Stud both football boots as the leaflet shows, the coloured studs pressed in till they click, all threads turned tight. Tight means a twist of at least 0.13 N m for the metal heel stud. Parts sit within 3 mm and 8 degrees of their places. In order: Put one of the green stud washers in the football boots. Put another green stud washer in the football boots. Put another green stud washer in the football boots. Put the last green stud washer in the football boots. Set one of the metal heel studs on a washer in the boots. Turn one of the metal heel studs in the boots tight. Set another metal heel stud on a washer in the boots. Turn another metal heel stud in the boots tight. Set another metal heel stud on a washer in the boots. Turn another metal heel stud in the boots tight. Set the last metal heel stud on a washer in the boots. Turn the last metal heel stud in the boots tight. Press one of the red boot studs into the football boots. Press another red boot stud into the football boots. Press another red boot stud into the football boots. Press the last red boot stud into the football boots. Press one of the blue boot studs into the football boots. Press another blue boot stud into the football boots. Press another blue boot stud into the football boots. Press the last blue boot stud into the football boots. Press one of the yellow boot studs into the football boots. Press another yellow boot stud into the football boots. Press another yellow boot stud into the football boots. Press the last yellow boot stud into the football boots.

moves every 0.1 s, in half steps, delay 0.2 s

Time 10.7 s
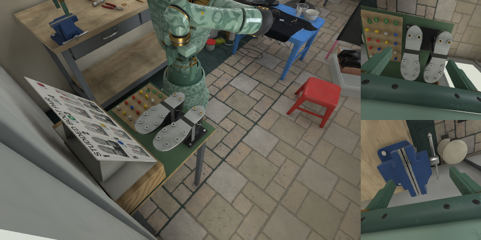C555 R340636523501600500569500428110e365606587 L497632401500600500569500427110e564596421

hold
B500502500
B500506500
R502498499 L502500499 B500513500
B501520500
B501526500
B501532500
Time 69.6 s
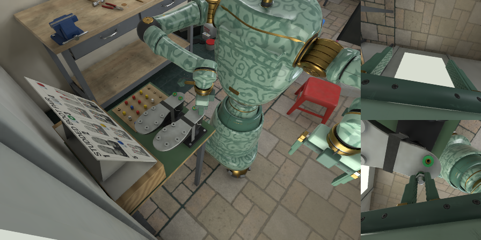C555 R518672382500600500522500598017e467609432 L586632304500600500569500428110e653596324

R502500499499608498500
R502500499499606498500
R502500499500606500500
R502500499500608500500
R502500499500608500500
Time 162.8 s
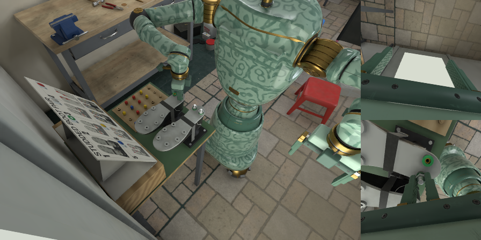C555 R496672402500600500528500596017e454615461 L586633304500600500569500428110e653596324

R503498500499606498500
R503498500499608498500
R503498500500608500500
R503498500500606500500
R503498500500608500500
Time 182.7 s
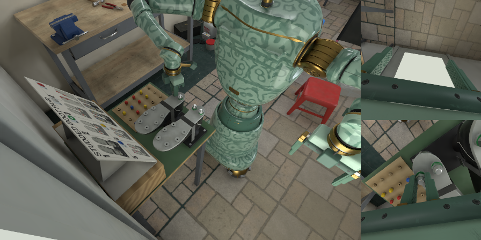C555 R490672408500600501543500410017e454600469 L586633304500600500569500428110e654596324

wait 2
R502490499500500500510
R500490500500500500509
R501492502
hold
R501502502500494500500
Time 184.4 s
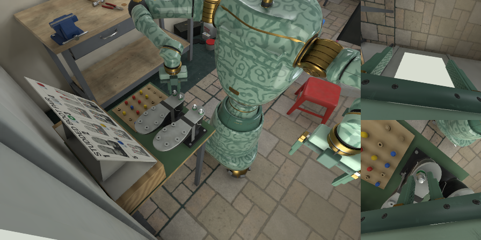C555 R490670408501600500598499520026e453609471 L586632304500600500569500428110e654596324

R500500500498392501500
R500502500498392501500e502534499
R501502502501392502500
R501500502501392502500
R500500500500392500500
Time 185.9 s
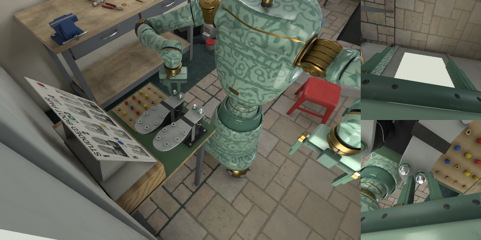C555 R490671408501600501400501491026e455632470 L586632304500600500569500428110e653596324

R500500500500400500500
R500500500500436500500
R500500500500476500500
hold
R501498502500502500474
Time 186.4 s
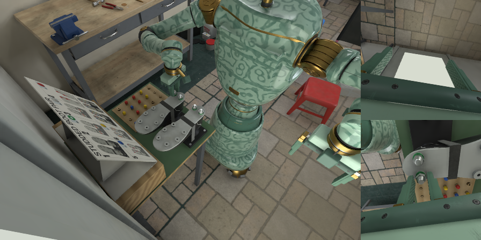C555 R490671408501600500442501418026e458640469 L586632304500600500569500428110e653596324

hold
hold
R501500502
R501500502500506500500
R501500502500544500500e497492502
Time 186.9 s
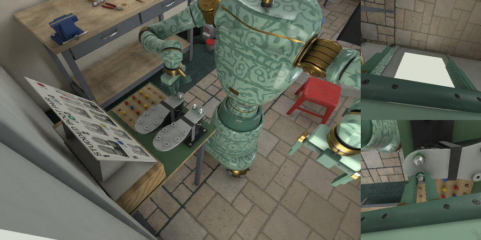C555 R490671408501600500443501418017e458640469 L586633304500600500569500428110e654596324

R501500502500586500500
R501500502500606500500
R501500502500608500500
R501500502500608500500e491472504
R501500502500608500500
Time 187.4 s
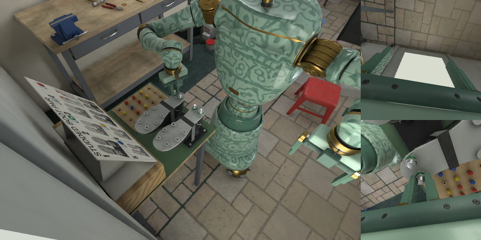C555 R490671408501600500410501457017e457636470 L586632304500600500569500428110e653596324

R501500502500608500500
R501500502500608500500
R502500503500606500500
R502500503500606500500e496476501
R504500502502608499500
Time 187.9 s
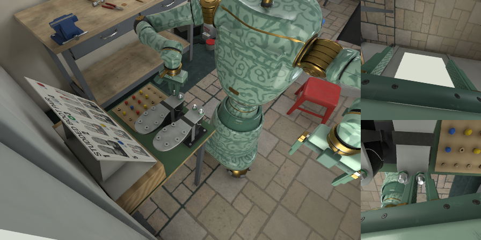C555 R490672408501600500416501554017e454627471 L586632304500600500569500428110e653596324

R503500500502608499500
R503500500500606500500
R503500500500606500500
R503500500499608498500
R503500500499608498500
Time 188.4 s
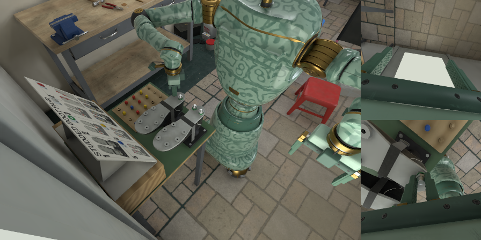C555 R490672408500600500500500600017e453619471 L586632304500600500569500428110e653596324

R503500500500608500500
R503500500500608500500e500480497
R503500500499606498500
R503500500499606498500
R502500499499608498500
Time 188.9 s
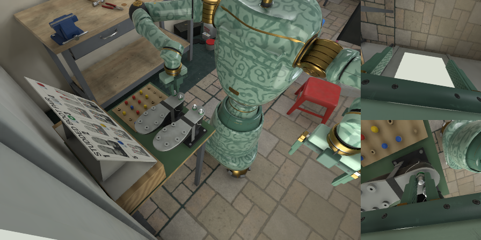C555 R490672408500600500585500553017e453612471 L586632304500600500569500428110e653596324

R502500499500610500500
R502500499500608500500
R502500499499606498500
R500500500499606498500
R500500500500602500500
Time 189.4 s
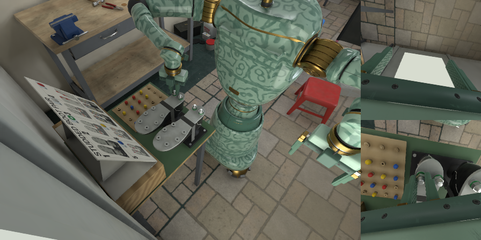C555 R490672408500600501590500457017e453605470 L586632304500600500569500428110e653596324

R500500500500564500500
hold
hold
R500500500500500500500
hold
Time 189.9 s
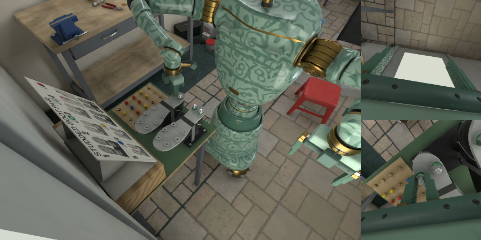C555 R490672408500600501543500410017e454600469 L586632304500600500569500428110e654596324

R500500500500500500510
R500500500500500500509
hold
hold
R501498502500492500500
R501498502500454500500
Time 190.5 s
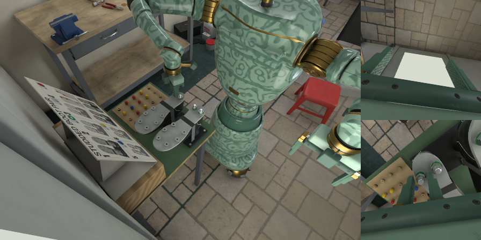C555 R490672408500600501543500410026e454600469 L586632304500600500569500428110e654596324

R500498500500416500500
R500498500500398500500e497532502
R501498502500392500500
R501498502500392500500
R500498500500392500500
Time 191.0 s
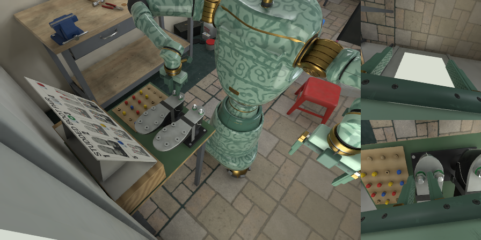C555 R490671408501600501587500451026e453604470 L586632304500600500569500428110e654596324

R500498500500392500500
R501498502500392500500
R501498502500392500500
R500498500500392500500
R500498500498392501500
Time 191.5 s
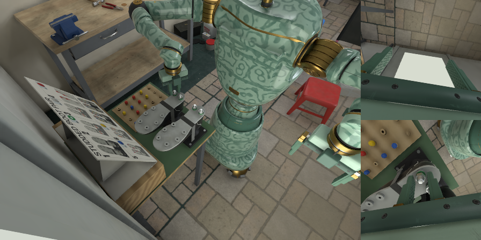C555 R490671408501600501587499548026e453611471 L586632304500600500569500428110e654596324

R501498502498392501500
R501498502500392500500e501532502
R500500500500392500500
R500502500500392500500
R501500502500394500500
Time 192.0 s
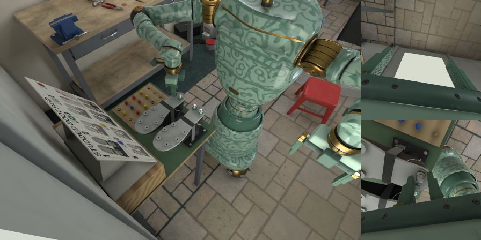C555 R490671408501600500505500600026e453618471 L586632304500600500569500428110e654596324

R501500502498392501500
R500502500498394501500
R500502500500392500500e508536497
R500502500500394500500
R501502502500392500500
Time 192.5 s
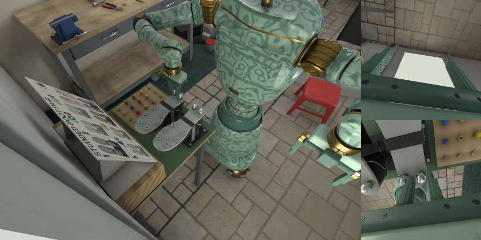C555 R490671408501600500419501558026e454626471 L586632304500600500569500428110e654596324

R501500502498394501500
R501500502498392501500e511536495
R500502500500394500500
R500502500500392500500
R500500500500398500500e508516497
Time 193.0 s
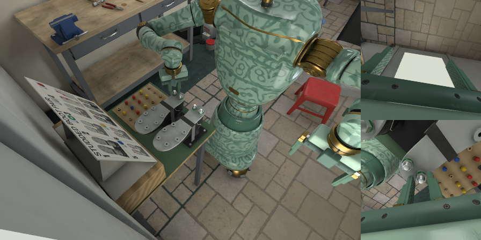C555 R490671408501600500407501463026e456635470 L586633304500600500569500428110e654596324

R501500502500436500500
hold
hold
R500500500500500500474
hold
